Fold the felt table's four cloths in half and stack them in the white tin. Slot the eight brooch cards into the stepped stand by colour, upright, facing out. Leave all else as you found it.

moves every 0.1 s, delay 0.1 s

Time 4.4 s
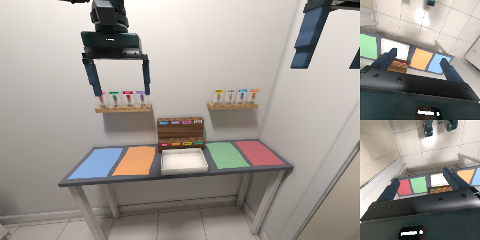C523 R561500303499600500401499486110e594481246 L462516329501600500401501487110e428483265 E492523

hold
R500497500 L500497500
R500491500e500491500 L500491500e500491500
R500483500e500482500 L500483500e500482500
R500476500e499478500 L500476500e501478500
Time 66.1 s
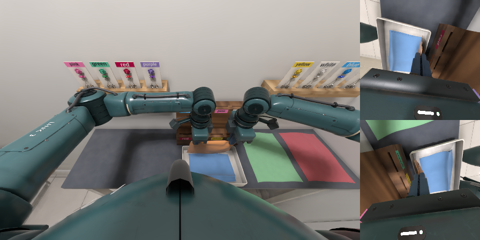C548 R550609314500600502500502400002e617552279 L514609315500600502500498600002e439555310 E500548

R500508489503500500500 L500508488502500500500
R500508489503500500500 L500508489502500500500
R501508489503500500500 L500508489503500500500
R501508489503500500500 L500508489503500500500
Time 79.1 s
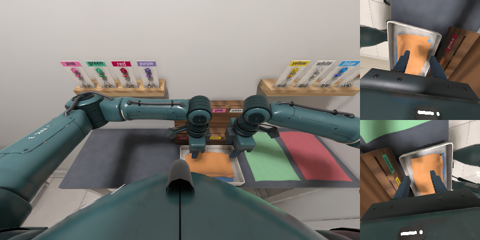C548 R548610308500600500500500400051e617554278 L511610308501600500500500600051e436558310 E500548

R489500504500499500500 L489500503500499501500 B497491496
R488500505 L488500503e489496500 B497490496
R487500504500499500500 L487500503500499500500e487496499 B497490496
R485500505 L486500504 B497489495
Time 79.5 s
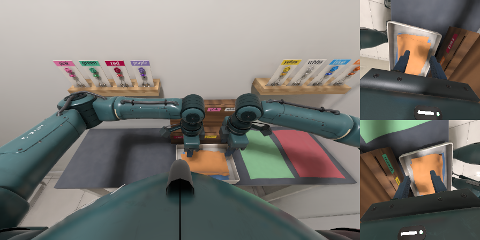C548 R543610310500600500501500400051e613556283 L506610309500600500499500600051e431557310 E500548

R484500505500499500500 L484500504500499500500 B496488495
R484500505 L484500504500498500500 B496487495
R483500506500499500500 L483500504 B496486494
R482500506500498500500e485500514 L482501504500499500500 B496485494
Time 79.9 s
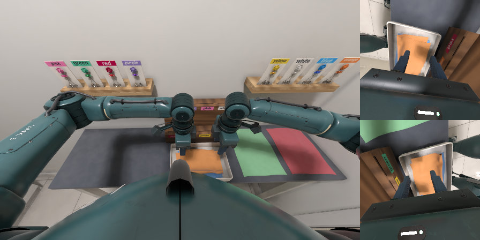C548 R536610312500600500503500400051e608557288 L499610311500600500497500600051e424557308 E500548

R481500506e485499514 L481500504 B496485494
R480500505501499501500 L481500504500499500500 B495485494
R480500506500499501500 L481500505500498500500 B495485493
R480500506500498500500 L480500504 B495484493
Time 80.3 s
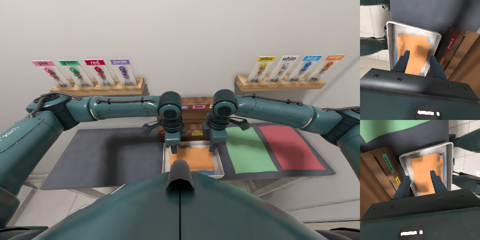C548 R528610314500600500505500400051e601557294 L491610313500600500496500600051e416556306 E500548

R480500506 L480500504500499500500 B496484493
R479500506500499500500 L480500504500499500500 B496484494
R480500506500499500500 L480500504500498501500 B495484494
R480500505500499500500 L480500504 B495484493
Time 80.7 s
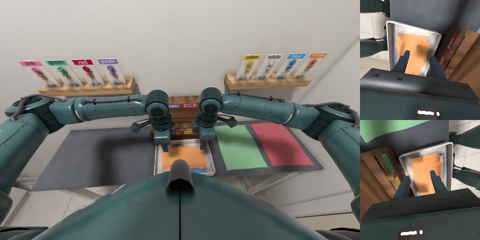C548 R519610317500600500507500400051e592559300 L482610314501600500494500600051e407555303 E500548

R480500505500498501500 L480500503500499500500 B495484493
R480500505 L480500503 B495485494
R480500505501499500500 L480500503499499500500 B496485494
R482499504501499500500 L482500503500498500500 B496485494
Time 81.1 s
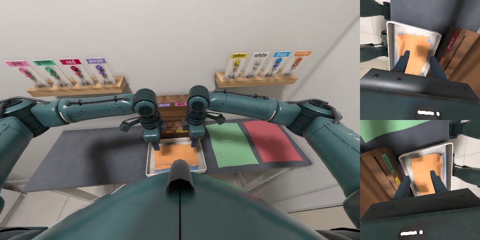C548 R510610319500600499509499400051e584559303 L473610316500600500492500600051e400555299 E500548

R483500505500499500500 L483500504 B496486494
R483500504500499500500 L484500503500499500500 B496487494
R483500503500499500500 L483500502e489494492 B496487495
R485500503500499500500 L484500502500499500500 B496488495
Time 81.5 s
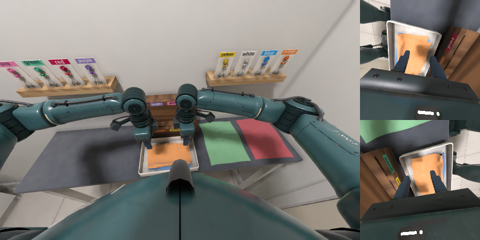C548 R502610321500600500511500401051e576559306 L465610317500600500490500599051e394554294 E500548

R486500503500499500500 L486500503500499501500 B497489495
R486500503500499500500 L487500502500499500500 B497490496
R488500503 L488500502500499500500 B497490497
R489500502500499500500 L490500501 B498491497
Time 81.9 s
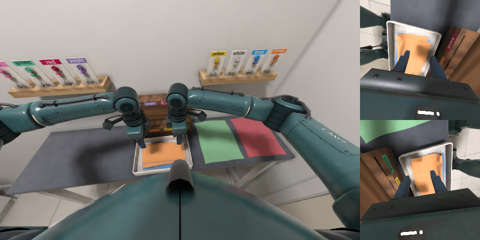C548 R496610323500600500512500401051e569559308 L459610318500600500488500599051e389552291 E500548

R491500502 L491500501500499500500 B498493497
R492500502 L492500502 B498494497
R493500502 L493500501 B498495498
R495500501 L495500500 B499496498
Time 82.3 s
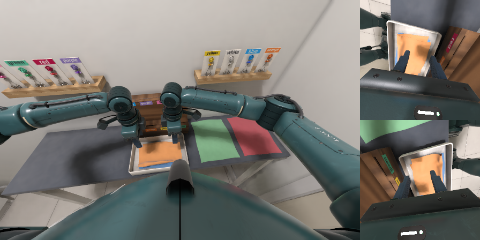C548 R491610324501600500513500401051e565559308 L455610319500600500487500599051e386551288 E500548

R497500501500499501500 L497500500 B500497499
R498500501 L498500501
R499500500500500500500
L499500500
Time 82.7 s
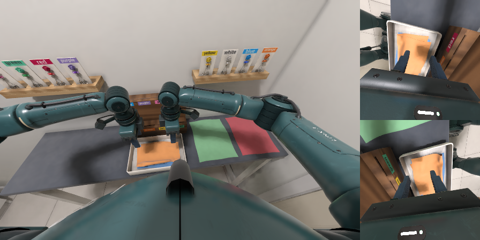C548 R490610324500600500514500401051e564559309 L453610319500600500487500599051e385551287 E500548

R500500500
hold
hold
R505500501 L505500501
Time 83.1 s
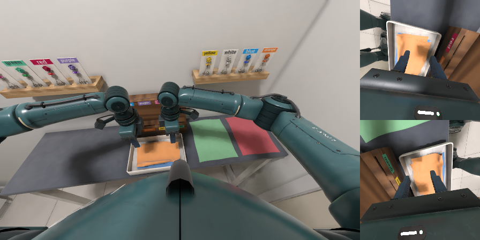C548 R490610324500600500514500401051e564559309 L453610319500600500487500599051e385551287 E500548

R512500503 L512500503
R520501505 L520500505
R526501506 L526500507
R531500508 L532500508
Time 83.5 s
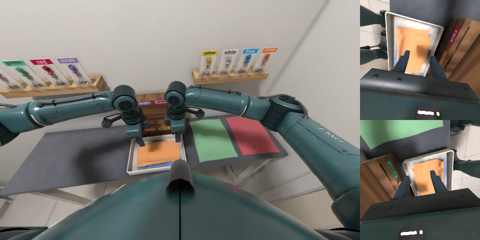C548 R496610326500600500514500401051e568559308 L459610321500600500487500599051e389552291 E500548

R535500509 L536500509
R536501509 L536501509
R537501509 L537501509
R537501509 L537501509
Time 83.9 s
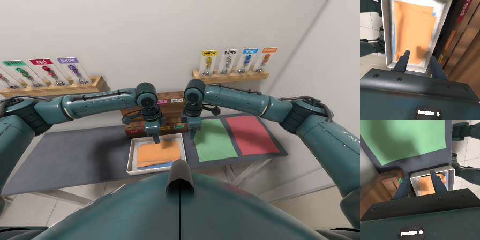C548 R511611329500600500513500401051e581559305 L475611324500600500487500599051e402554300 E500548

R537501509 L537500510500499500500
R537501509 L536500509e535498514
R537500509 L536500509
R537501510e524492487 L537501509
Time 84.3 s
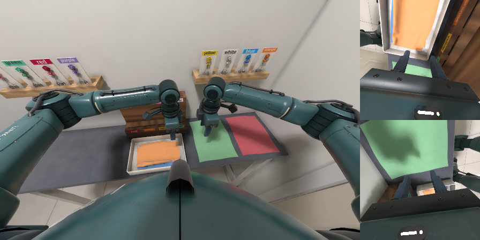C548 R528611333500600500514500401051e593558299 L491611329500600500486500599051e417555307 E500548

R537502510 L537502509
R536505509 L535505509
R535509509 L535509509
R534514509 L534514509
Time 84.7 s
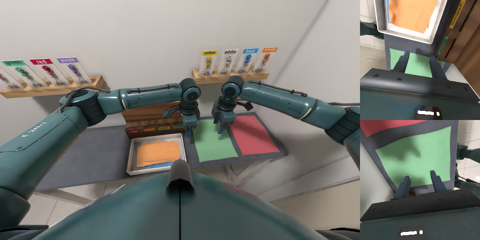C548 R544613338500600499514499401051e603555293 L507612333500600500486500599051e434555310 E500548

R532518509 L532518509
R527523508501499499500 L526524507
R521528506 L521528506
R511529503500500500500 L512529504
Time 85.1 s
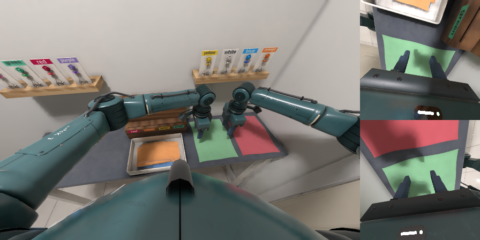C548 R557622341500600500514500401051e609557288 L520622336500600500486500599051e450559309 E500548

R504528501 L504528502
R500522500 L501522500
R500514500 L500515500
R500507500 L500507500
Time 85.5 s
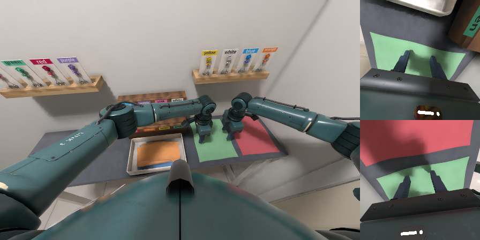C548 R559632342500600500514500401051e608562286 L523632337500600500486500599051e455564306 E500548

L500502500
L500500500500499500500e499498500
Le499498500
hold
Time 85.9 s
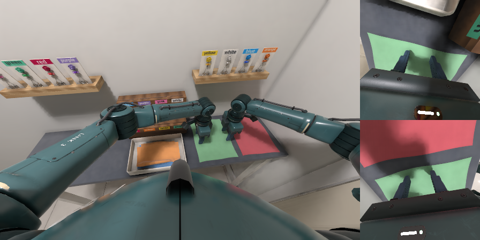C548 R559634342500600500514500401051e608562286 L522634337500600500485500599051e455565306 E500548

L500500500
R500502501 L500501500
R500503501 L500503500
R500503500 L500504500
R500503500 L500503500
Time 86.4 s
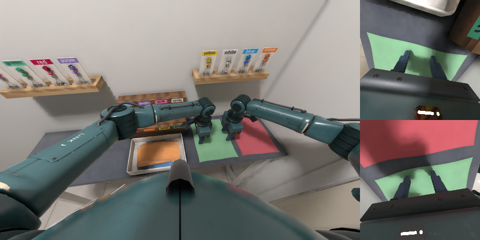C548 R559634342500600500514500401051e607563287 L522634337500600500485500599051e456565306 E500548

R500503500 L500503500
R500504500 L500503500
R500504500 L500503500
R500503500500500500497 L500503500
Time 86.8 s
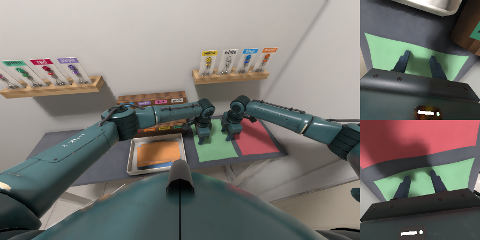C548 R559636342500600500514500401051e607563287 L522636337500600500485500599051e456566306 E500548

R500504500 L500504500
R500504500500500500490 L500504500
L500504500499500500497
R500504500500500500509
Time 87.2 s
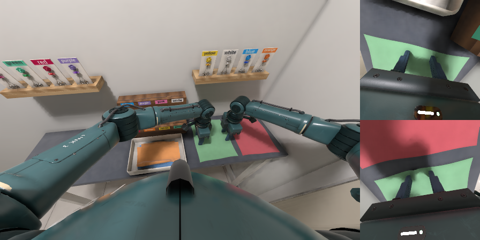C548 R559636343500600500514500401041e607563287 L523637337500600500486500599051e456566306 E500548

hold
hold
hold
hold
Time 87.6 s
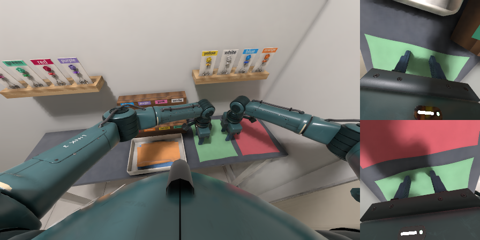C548 R559636343500600500514500401049e607563287 L523637337500600499486501599048e457566306 E500548

L500504500500500499503
hold
L500504500500500500500
L500504500500500500497
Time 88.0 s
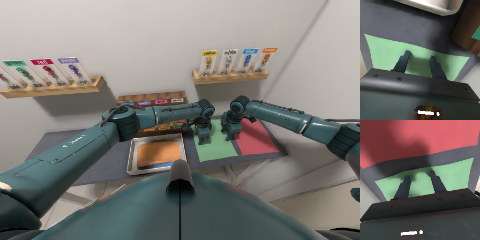C548 R559636343500600500514500401049e607563287 L523636337500600500486500599051e456566306 E500548

R501503498500500500492 L500504500500500500490
hold
R500504499499500500490 L499503501499500500497
hold
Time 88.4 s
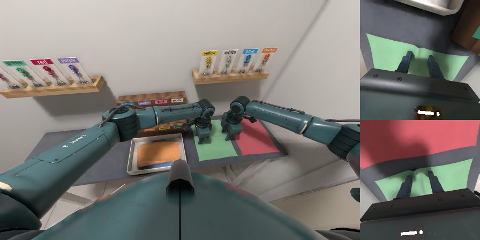C548 R559636342500600500514500401038e607563287 L523636337500600500486500599039e456566306 E500548

R500504500500500500495 L499503500500500500493
hold
hold
L499504500499499500503
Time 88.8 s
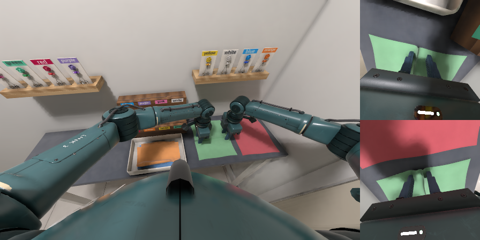C548 R559636342501600500514500401033e607563287 L523636337500600500486500599032e456566306 E500548

R500503499499500500494 L499504500499499500496
L499503500500500500500
R500504500
hold
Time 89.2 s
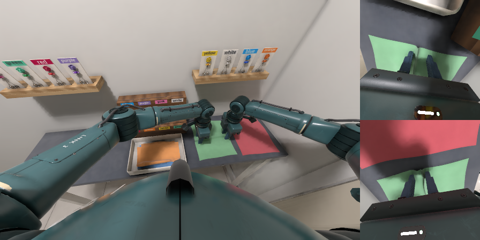C548 R559636342501600500514499401027e607563287 L523636337500600500486500599034e456566306 E500548

L499504501
hold
R500504500500499501495 L499504500499500500494
hold
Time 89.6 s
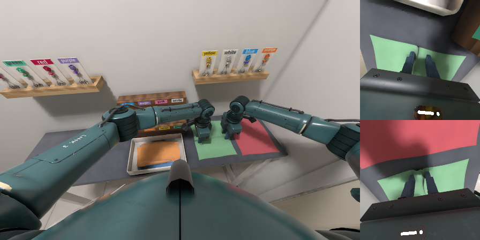C548 R559636342501600500514500401027e607563287 L523637337500600499486501599024e456566306 E500548

L500503500
hold
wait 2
R500504499499500500495 L500504500500500500495
hold
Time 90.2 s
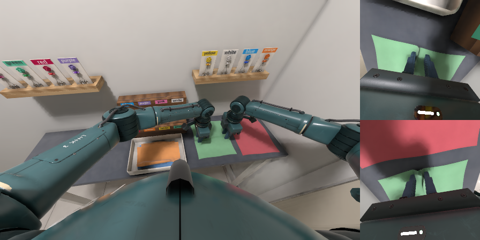C548 R559636343500600500515500401022e607563287 L523636337500600499486501599022e456566306 E500548

hold
R501504499500500500500 L499503499
R501503499500500500495 L499503500499500500494
hold
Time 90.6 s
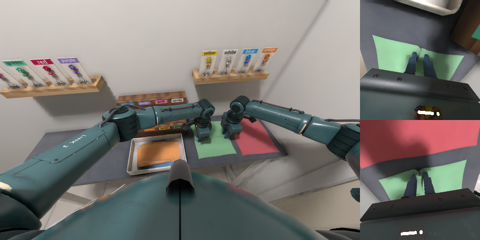C548 R559636342500600500514500401018e607563287 L523636337500600500486500599018e456566306 E500548

R500504500
hold
R500504500499500500496 L499504500500500500496
hold
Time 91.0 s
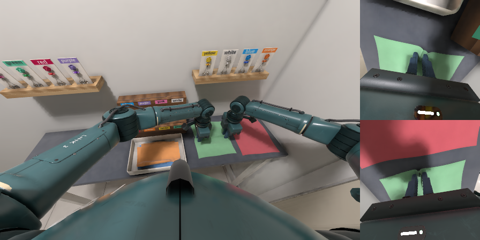C548 R559636343500600500514500401009e607563287 L523637337500600499486501599009e456566306 E500548

R501504499500500500500 L499503501
hold
R501504499500500500497 L499504501500499500497
hold
